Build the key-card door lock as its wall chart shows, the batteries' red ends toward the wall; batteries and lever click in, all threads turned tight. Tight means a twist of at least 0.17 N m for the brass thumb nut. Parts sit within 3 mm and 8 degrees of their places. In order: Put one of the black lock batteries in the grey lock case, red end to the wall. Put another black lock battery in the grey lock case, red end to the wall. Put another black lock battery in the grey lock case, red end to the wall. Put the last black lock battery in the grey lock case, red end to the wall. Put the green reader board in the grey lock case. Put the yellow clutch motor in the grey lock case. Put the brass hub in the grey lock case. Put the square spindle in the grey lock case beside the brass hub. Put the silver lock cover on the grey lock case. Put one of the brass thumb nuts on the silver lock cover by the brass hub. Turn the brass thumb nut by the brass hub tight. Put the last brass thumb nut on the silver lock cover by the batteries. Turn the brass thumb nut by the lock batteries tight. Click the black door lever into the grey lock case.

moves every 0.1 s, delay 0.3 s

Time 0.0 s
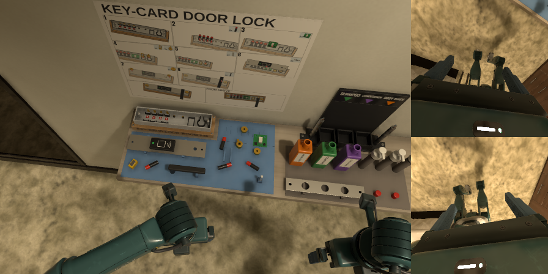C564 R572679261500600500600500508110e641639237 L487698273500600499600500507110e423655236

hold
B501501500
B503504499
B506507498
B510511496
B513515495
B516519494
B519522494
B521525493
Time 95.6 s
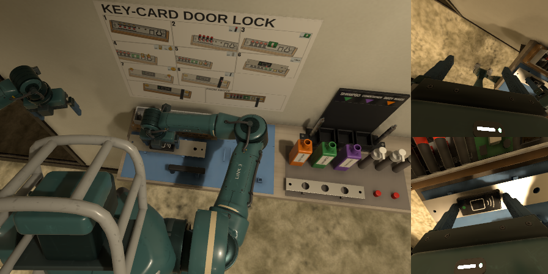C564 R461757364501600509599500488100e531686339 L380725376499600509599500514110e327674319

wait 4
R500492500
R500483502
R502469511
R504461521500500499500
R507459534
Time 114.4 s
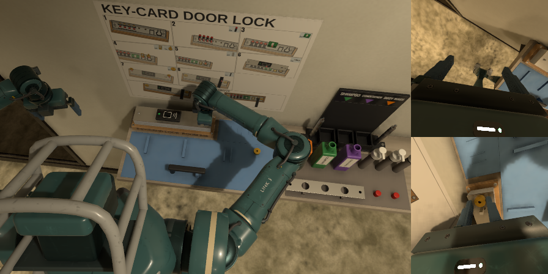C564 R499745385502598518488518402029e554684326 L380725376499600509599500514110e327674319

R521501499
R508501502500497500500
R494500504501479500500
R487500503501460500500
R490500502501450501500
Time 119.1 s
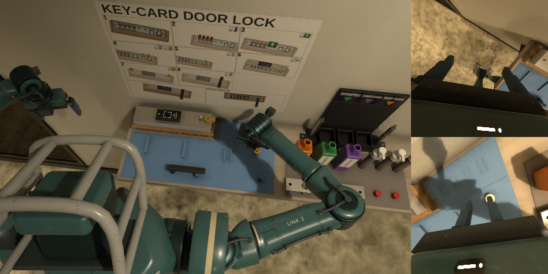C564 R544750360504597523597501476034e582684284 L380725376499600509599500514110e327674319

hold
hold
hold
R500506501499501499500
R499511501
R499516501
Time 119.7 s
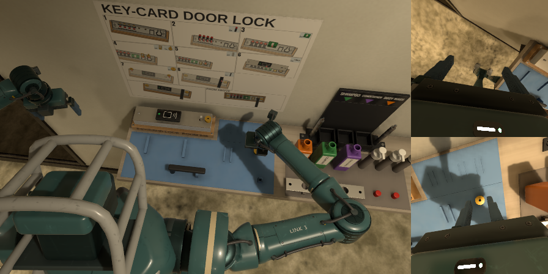C564 R547750359503597524599500488034e582684281 L380725376499600509599500514110e327674319

R500516500
R500513500
R500509500
R500504500
hold
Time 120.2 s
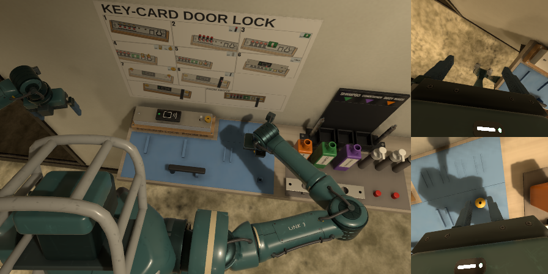C564 R546756359504597523599499487034e582686284 L380725376499600509599500514110e327674319

hold
R500500500500501500483
hold
R500500500500500500500
hold
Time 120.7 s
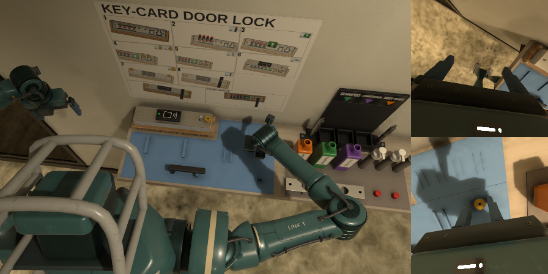C564 R546758359504597524599499487034e582686284 L380725376499600509599500514110e327674319

hold
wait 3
R498492501
R493484502
R477477507
R460476513e492492530
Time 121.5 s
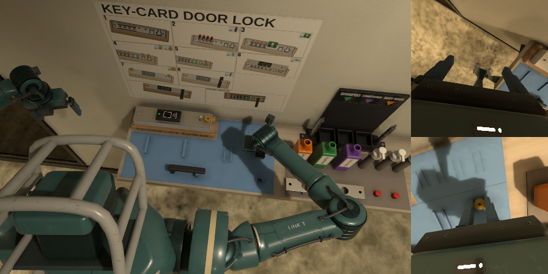C564 R546758359504597523599499486024e582686284 L380725376499600509599500514110e327674319

R449479517e485491541
R444483518e480492547
R442486518e476495548
R441487519501499501500e471494547
R441489519
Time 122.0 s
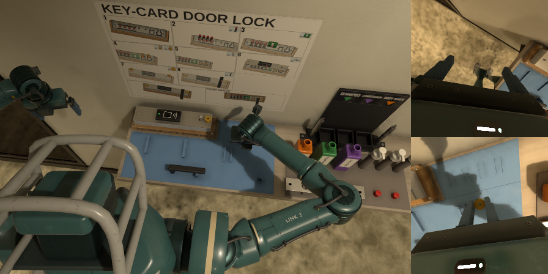C564 R532748364504597523599499486024e578683294 L380725376499600509599500514110e327674319

R441491519
R441490519
R441493518
R440493518
R440494518501499500500
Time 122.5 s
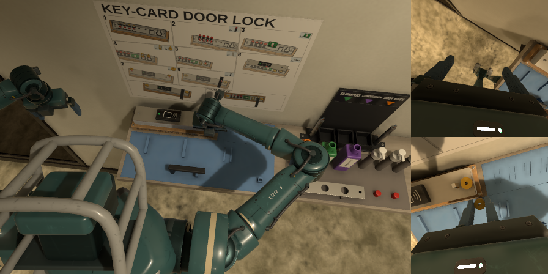C564 R502742373504597524599499487024e562681319 L380725376499600509599500514110e327675319

R440495518
R441496518
R441497519
R442499519
R447502517
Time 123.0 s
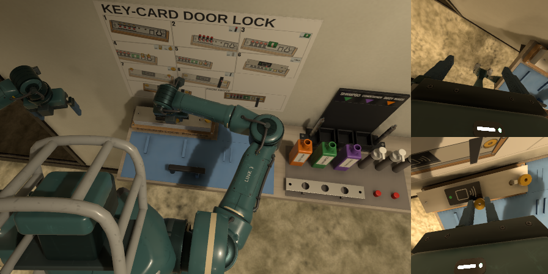C564 R468738383504597524599499488024e530680339 L380725376499600509599500514110e327674319

R455504514
R470506510501499501500
R483507506
R494505504
hold
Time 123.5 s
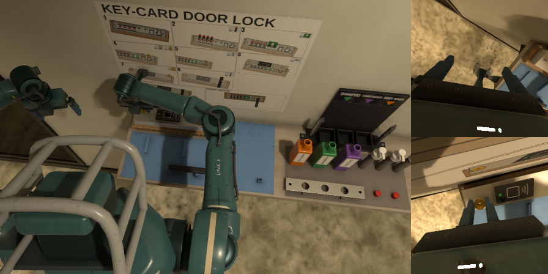C564 R440739391504597523599499488024e504682343 L380725376499600509599500514110e327674319

R501500501
hold
hold
hold
hold
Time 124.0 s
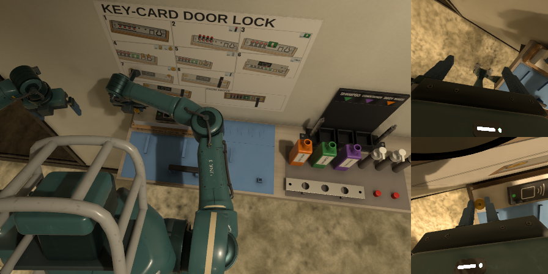C564 R438741392503597524599500489024e502683343 L380725376499600509599500514110e327674319

R501503499
R501505499499501500500
R500507499
R500506500
R500506500
R500505500
hold
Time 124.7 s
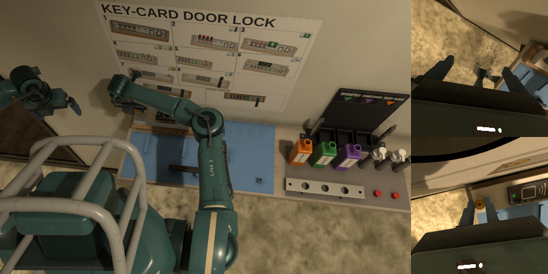C564 R438743392503597523599500488024e502684343 L380725376499600509599500514110e327674319

hold
R500503500500500500510
R500503500500500500505
R500501500
hold
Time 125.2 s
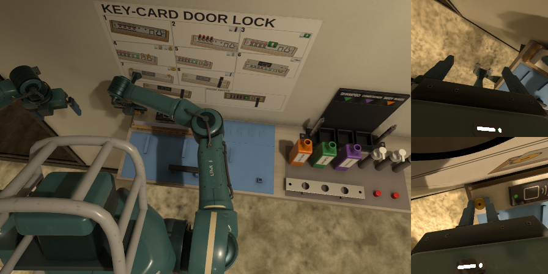C564 R438744392503597523599500488024e502685343 L380725375499600509599500514110e327674319

hold
hold
R502500489
R503501483501500500500
R505501502
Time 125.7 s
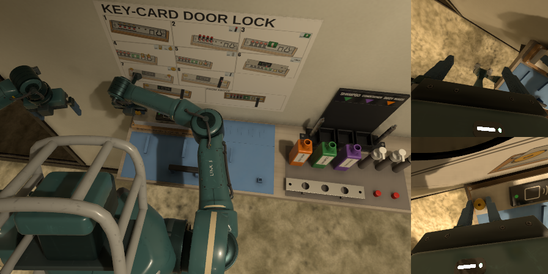C564 R438745392503597523599500488029e502685343 L380725376499600509599500514110e327675319

R506501524
R501500527
R495500511
R490499485
R493499469
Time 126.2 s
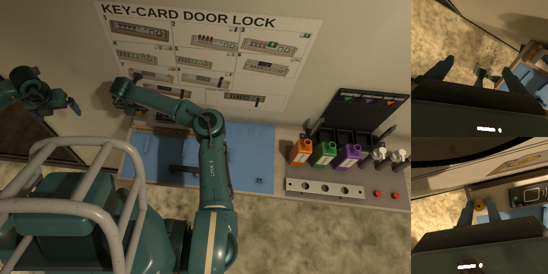C564 R439745394502597524599501488029e503685343 L380725375499600509599500514110e327674319

R499500472
R506500489
R510500516
R508500532
R501500528
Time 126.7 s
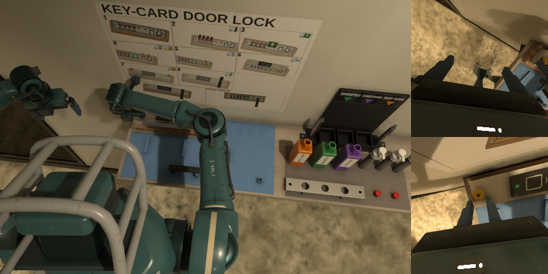C564 R437745386503597524599500488029e503684343 L380725375499600509599500514110e327674319

R495500511
R490500485
R493500469
R499500472
R506500489
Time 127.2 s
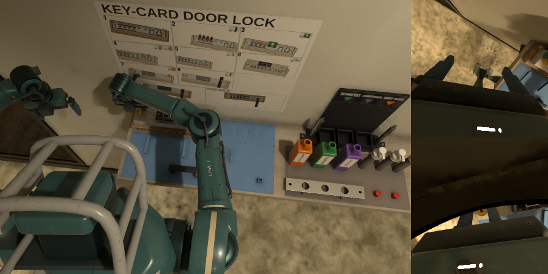C564 R437745394503597524599500487030e500685343 L380725376499600509599500514110e327674319

R510500515
R507500532
R501500529
R495500511
R490500484
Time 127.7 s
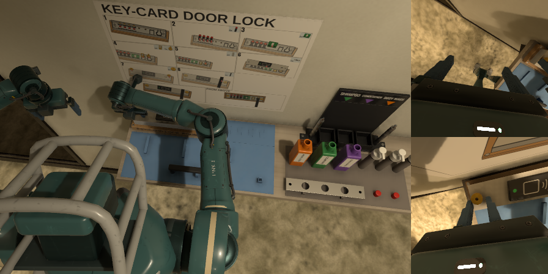C564 R438745390502597524599501488030e504684343 L380725375499600509599500514110e327674319

R493499468
R499500472
R506500489
R510500516
R507500532
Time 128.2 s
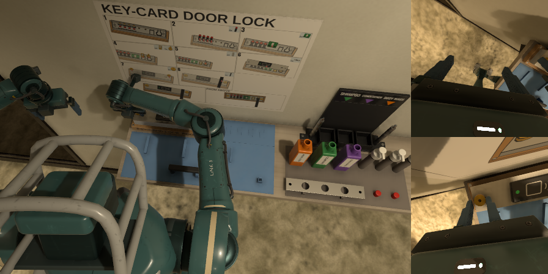C564 R437745388503597524599500488029e502684343 L380725376499600509599500514110e327675319

R501500529
R495500511
R490500484
R493500468
R500500472
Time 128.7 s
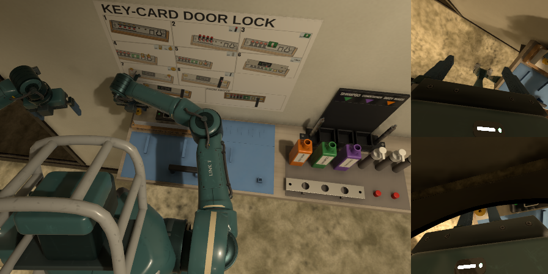C564 R438745396503597523599500488029e501685343 L380725376499600509599500514110e327674319

R506500489
R510500515
R507500532
R501500529
R495500511
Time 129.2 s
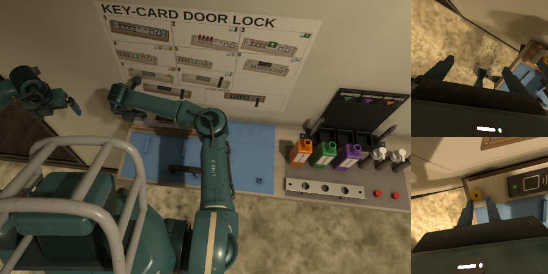C564 R438745387503597524599500488029e505684343 L380725375499600509599500514110e327674319

R490500484
R493500468
R499500472
R506499489
R510500516
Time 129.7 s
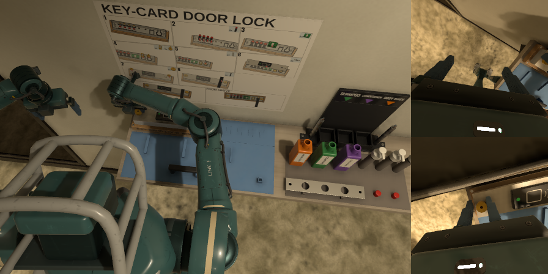C564 R437745392503597524599500488030e500685343 L380725376499600509599500514110e327674319

R508500532
R507501528
hold
R502500502
hold
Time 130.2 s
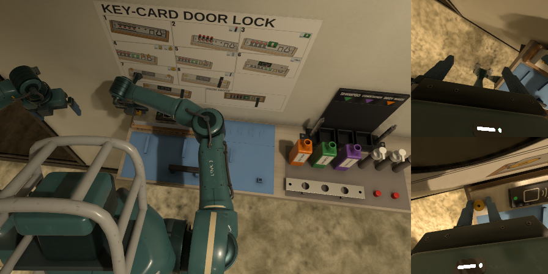C564 R439745394502597524599501488030e503684343 L380725375499600509599500514110e327674318

hold
R496500501
R490500499
R488500483
R493500468
R500500471
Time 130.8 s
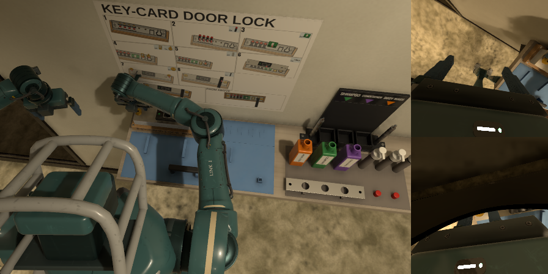C564 R439745396503597524599500488029e501685343 L380725376499600509599500514110e327674319

R506500489
R509500516
R507500532
R501500528
R495500511
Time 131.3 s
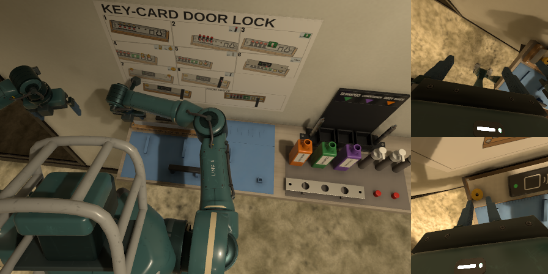C564 R438745387503597524599500488029e504684343 L380725375499600509599500514110e327674319

R490500486
R494500472
R500500475
R506499490
R509499512
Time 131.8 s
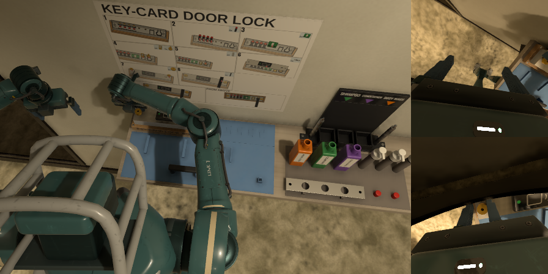C564 R437745394503597524599500487030e500684343 L380725376499600509599500514110e327674319

R506500525
R500501523
R494500509
R491500488
R494500475
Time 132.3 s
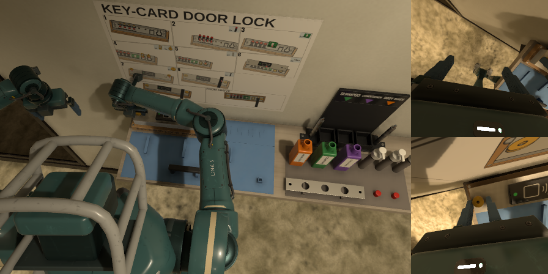C564 R439745393502597524599501488029e501684343 L380725375499600509599500514110e327674319

R500500478
R506499491
R509500512
R506500525
R503500522
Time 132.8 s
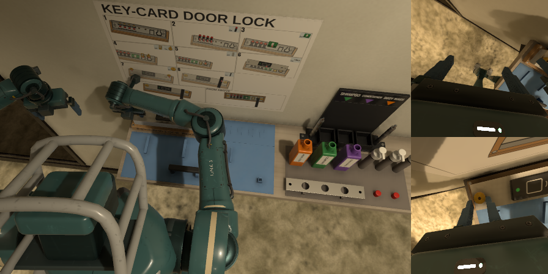C564 R437745388503597524599500488029e504683343 L380725375499600509599500514110e327674319

R499500509500497500500
R497501495500482500500
R496501489500465500500
R498501491500456500500
R499501496500456500485
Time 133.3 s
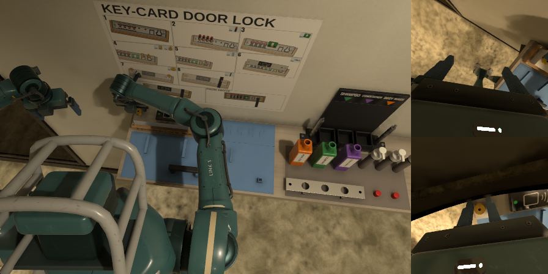C564 R439745395502597524599500489029e501684343 L380725376499600509599500514110e327675319

R500501499500472500500
hold
hold
R500500500500500500500
hold
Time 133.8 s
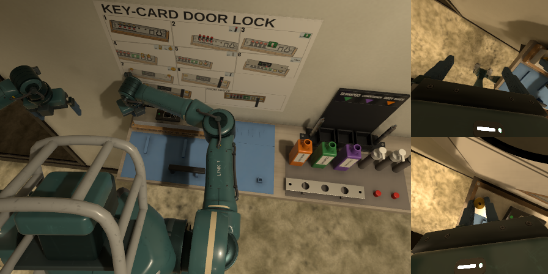C564 R438745391487597521586500551023e510685343 L380725376499600509599500514110e327674319

hold
R501500500500520500500
R501500501500541500500
R501499501500551500500
R501499501500548500500
R501499500500531500500
R500499500500513500500
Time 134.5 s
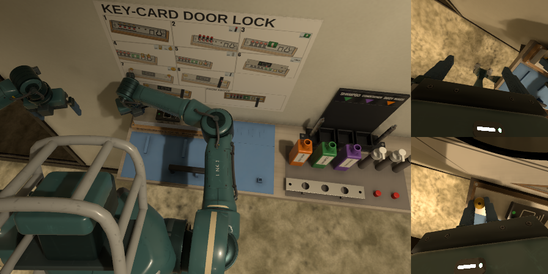C564 R438745391495597524598501518022e505684343 L380725376499600509599500514110e327675319

hold
hold
hold
R501499500500522500500
R501500500501540500500
